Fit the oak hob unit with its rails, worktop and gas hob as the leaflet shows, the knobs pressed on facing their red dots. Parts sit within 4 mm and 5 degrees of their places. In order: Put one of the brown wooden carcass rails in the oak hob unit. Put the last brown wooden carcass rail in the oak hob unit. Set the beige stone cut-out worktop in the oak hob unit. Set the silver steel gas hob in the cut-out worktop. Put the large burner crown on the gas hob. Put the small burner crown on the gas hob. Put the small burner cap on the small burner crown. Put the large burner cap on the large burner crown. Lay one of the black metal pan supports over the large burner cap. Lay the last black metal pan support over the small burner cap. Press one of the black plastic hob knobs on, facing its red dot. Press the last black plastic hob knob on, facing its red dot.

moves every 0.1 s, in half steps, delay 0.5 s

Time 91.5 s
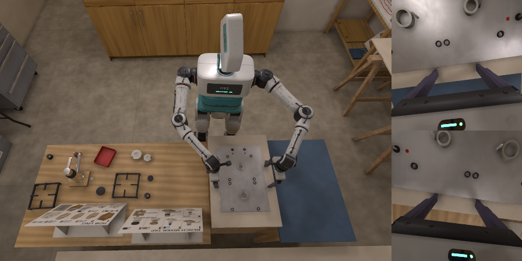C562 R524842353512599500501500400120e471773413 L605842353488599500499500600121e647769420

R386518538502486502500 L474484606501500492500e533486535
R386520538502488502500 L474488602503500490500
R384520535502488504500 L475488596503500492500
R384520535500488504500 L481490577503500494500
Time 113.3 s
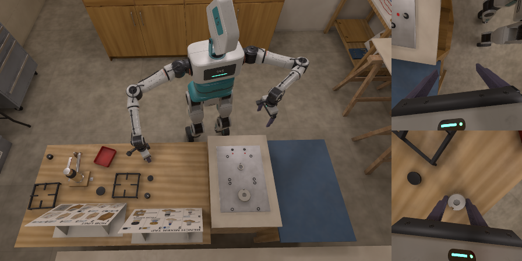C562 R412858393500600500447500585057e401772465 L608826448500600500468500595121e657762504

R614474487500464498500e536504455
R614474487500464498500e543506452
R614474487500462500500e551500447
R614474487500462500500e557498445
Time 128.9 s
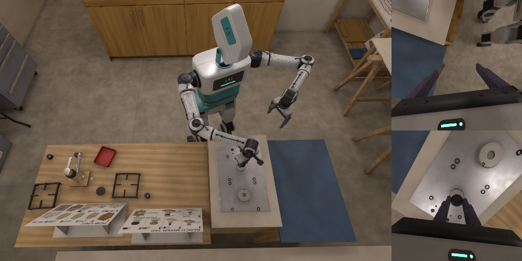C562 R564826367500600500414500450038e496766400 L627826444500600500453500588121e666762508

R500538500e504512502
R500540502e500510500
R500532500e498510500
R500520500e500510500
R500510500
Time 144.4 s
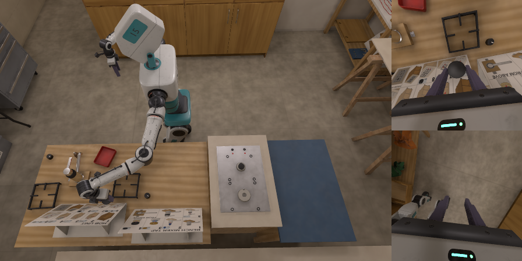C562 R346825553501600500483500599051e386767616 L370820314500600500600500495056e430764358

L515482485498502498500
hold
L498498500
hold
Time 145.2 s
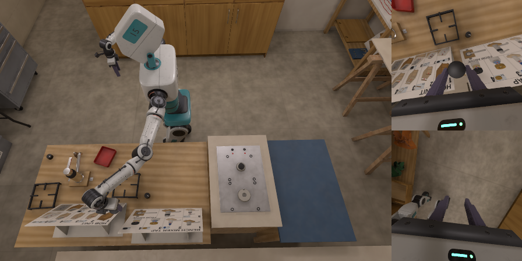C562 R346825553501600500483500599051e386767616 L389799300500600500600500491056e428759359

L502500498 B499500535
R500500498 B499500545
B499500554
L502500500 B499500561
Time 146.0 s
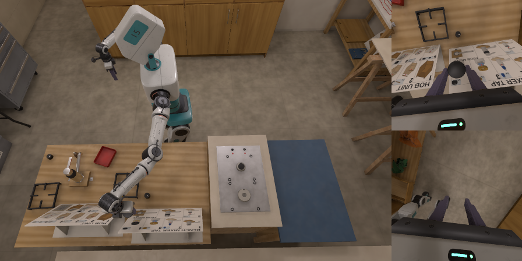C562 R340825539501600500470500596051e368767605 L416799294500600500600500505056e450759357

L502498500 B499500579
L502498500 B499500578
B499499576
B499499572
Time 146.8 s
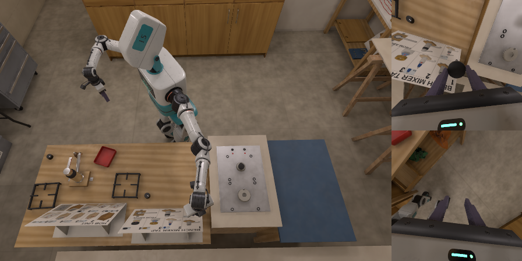C562 R333826490501600501434500575051e333767565 L503799298500600500589500545056e505759368

L496496502 B499500535
R498500502 L496498500 B500500525
B500500515
R498500502 L496498498
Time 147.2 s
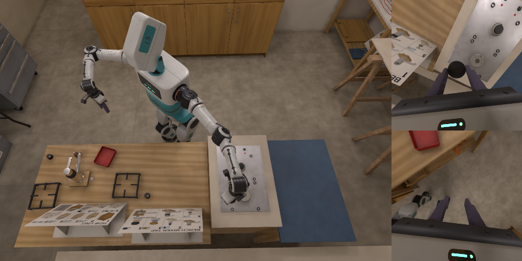C562 R337825464500600501419500558051e320767534 L547799316500600500577500564056e535759386

hold
L498498500
hold
hold
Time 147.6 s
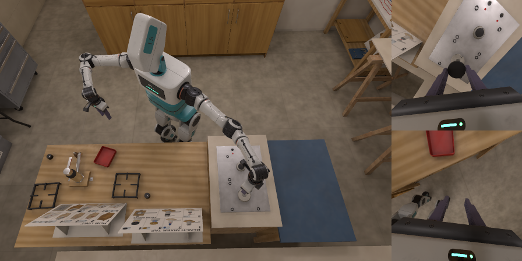C562 R341825454500600501413500550051e317767524 L564799326500600500570500571056e544759393

hold
hold
L500516498
L500536496
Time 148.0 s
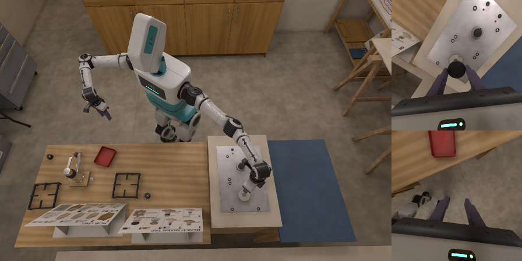C562 R341825454500600501413500550051e317767524 L564799326500600500570500572056e543759393

L503558494
L503576494
L503584492
L503580492
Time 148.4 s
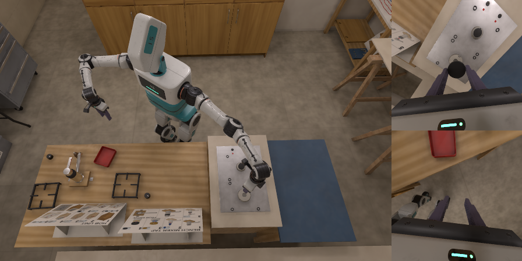C562 R341825454500600500413500550051e317767524 L564800326500600500570500572056e544759393

L501562494
L500542496
L502520498
L502506500
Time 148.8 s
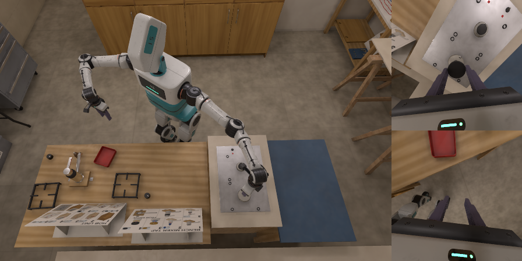C562 R341825454500600501413500549051e317767524 L565814325501600500570499572056e546762395

hold
hold
hold
hold
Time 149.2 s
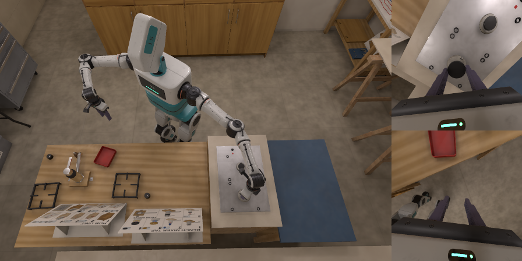C562 R341825454500600501413500550051e317767524 L565826323500600500570500572056e547765396

hold
hold
hold
L498498500
L496498498
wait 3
L500512500
L500528500
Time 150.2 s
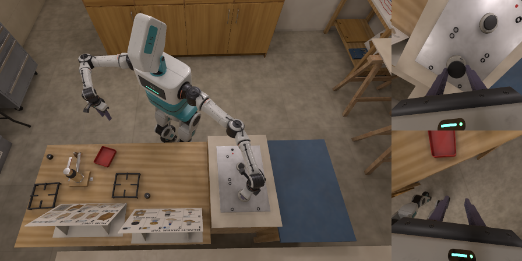C562 R341825454500600501413500549051e317767524 L565826323500600500570500572056e547765396

L500538500
L500540500
L500532500
L500520500
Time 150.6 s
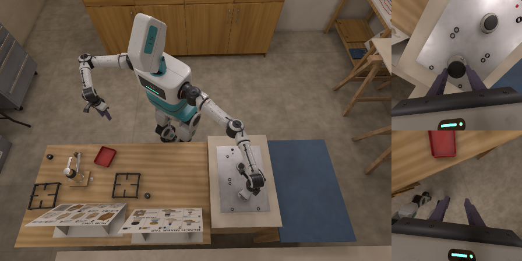C562 R341825454500600501413500549051e317767524 L565827323500600500570500572056e547765396

L500508500
hold
hold
L500502500500502500513
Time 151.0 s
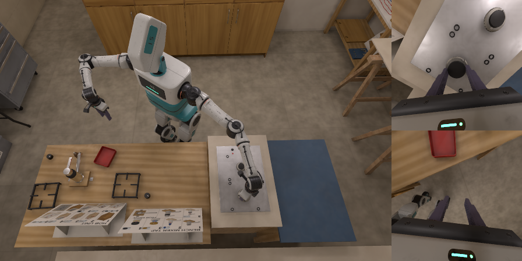C562 R341825454500600501413500549051e317767524 L565836323500600500570500572056e547767396

hold
hold
hold
L500488500
L500470500
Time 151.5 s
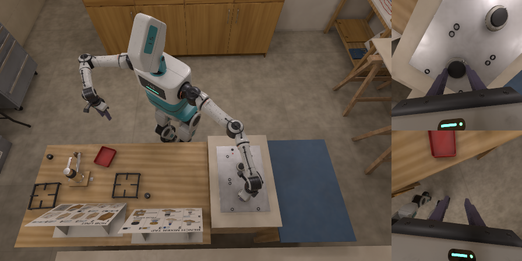C562 R341825454500600500413500550051e317767524 L565837323500600500570500571056e547767396

L478464502500496500500
L439472506500492500500
L407486509500490500500
L388500512500488500500
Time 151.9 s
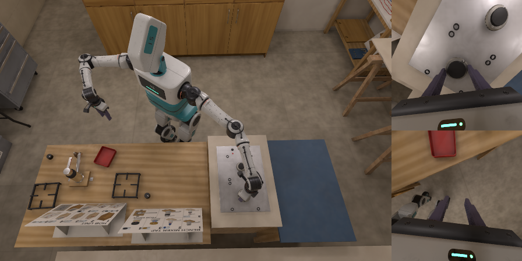C562 R341825454500600501413500550051e317767524 L565837323500600500570499571069e547767396

L380510513500486502500
L378512513502484502500
L378512513502486502500
L378512513502486502500
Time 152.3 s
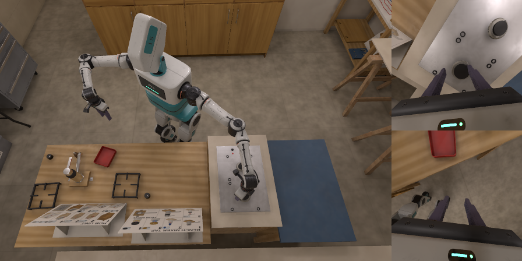C562 R341825454500600501413500549051e317767524 L553830324501600500567500574069e550765400

L378512513500486502500
L378512513500486500500e469504467
L380512513502486500500e461502462
L380512513502486502500e456502460
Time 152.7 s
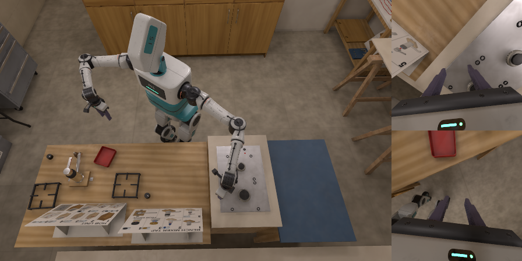C562 R341825454500600501413500550051e317767524 L527832327501600500558500581069e550766399

L380512517500486502500
L380510519500486502500
L382512521500486500500
L384512521500486500500
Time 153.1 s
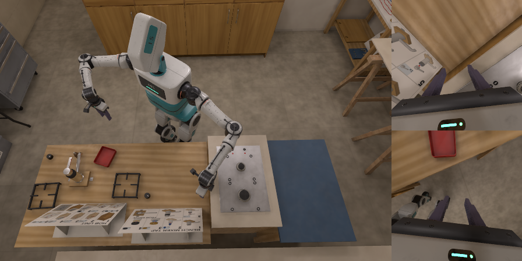C562 R341825454500600500413500550051e317767524 L503834330501600500550500586069e545767394

L383512523500486502500
L383510527500486502500
L383510529500486500500e420508472
L383512529500486500500e414506476
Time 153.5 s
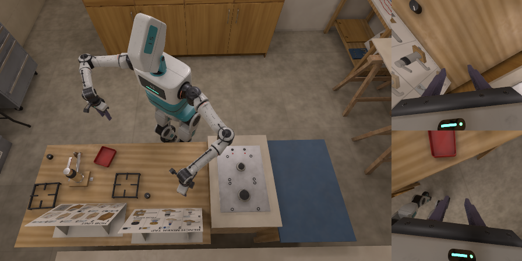C562 R341825454500600501413500550051e317767524 L477837334500600500541500591069e534768386

L383512531500486502500e413508482
L384510533500486502500e411510488
L386510534500486500500e404506493
L384510533500488500500e401506501
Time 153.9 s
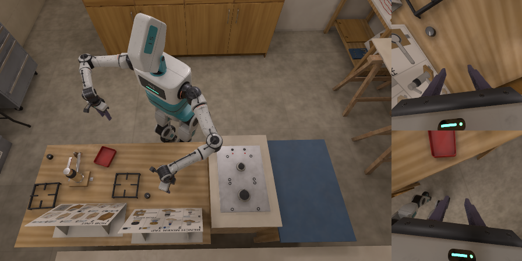C562 R341825454500600501413500549051e317767524 L451839339500600500531500595069e518771378

L384510533498488502500e397504506
L384512533498486502500
L384512533500486502500
L386512534500486500500
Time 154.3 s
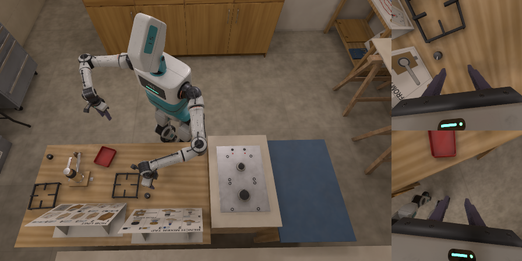C562 R341825454500600501413500549051e317767524 L426842347501600501520499598069e498773374

L403510529498488500500
L426506523498492502500
L455504512
L482502504500498502500
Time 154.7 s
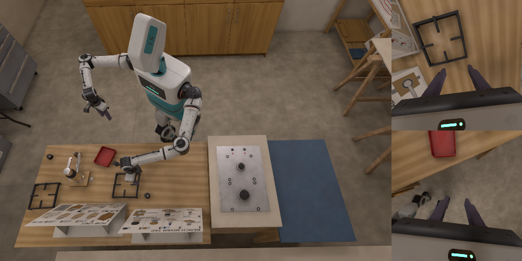C562 R341825454500600501413500550051e317767524 L397845355501600501509499600069e469774377

L496500500
hold
hold
hold
